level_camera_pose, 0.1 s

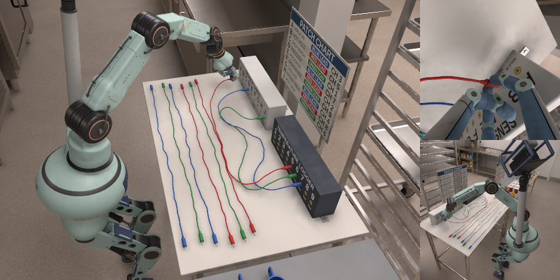R 105 973 1458, 42 90 12, 86 -44 25, 17, tips 0 28 101, 11 2 143, -10 1 143. Base. Camera 1037, 0 68 73, 100 0 0
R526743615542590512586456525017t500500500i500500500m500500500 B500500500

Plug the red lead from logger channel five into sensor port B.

R526743615542590512586456525002i482498490m519499489
